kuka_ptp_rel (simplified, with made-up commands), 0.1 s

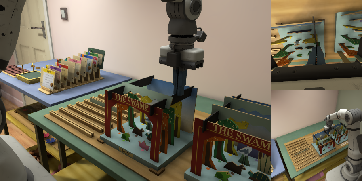R joints 8 22 108 0 50 -10, 544 -71 185, -1 0 -100, 3 -100 0, 2. Torso joints 475. Base. Camera 21 -421 411, 67 66 -34, 70 -71 -1

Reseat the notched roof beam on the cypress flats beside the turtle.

GRIP(0.3)
